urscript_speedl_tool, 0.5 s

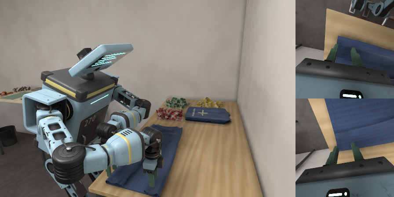R -2 568 661, 1 100 0, 32 0 95, 40. L -199 570 737, 1 100 0, 33 0 95, 40. Base. Camera 1448, -1 29 96, 100 5 0

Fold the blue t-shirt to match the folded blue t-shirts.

speedl(in_tool([-0.001, -0.002, 0.028, 0.00, 0.00, 0.01]), a=5) # right
rq_move(161) # right
speedl(in_tool([0.001, -0.003, 0.029, 0.00, 0.00, 0.00]), a=5) # left
rq_move(161) # left
set_base([0.000, 0.000, 0.000])
